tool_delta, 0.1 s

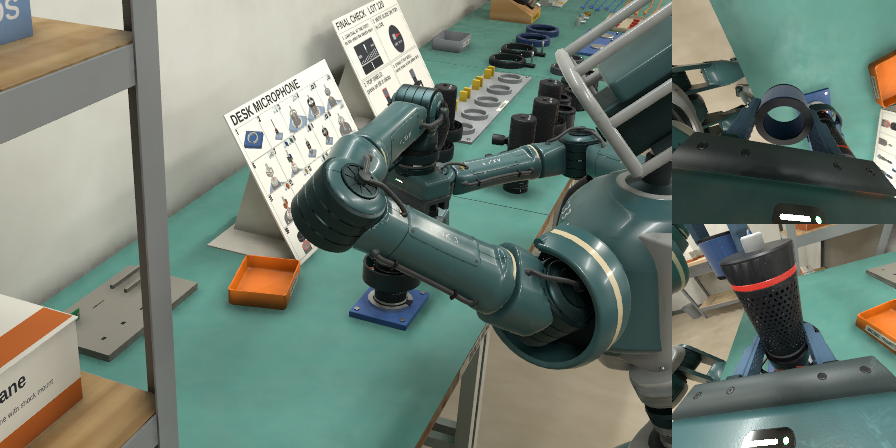R 117 698 1351, -40 26 -88, -91 0 42, 53. L 125 610 1217, 0 100 0, -59 0 81, 63. Base. Camera 795, 1 43 90, 100 -3 0

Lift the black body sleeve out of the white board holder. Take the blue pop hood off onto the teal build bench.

R500500500500500500490 L503496555501500500490 B500500500
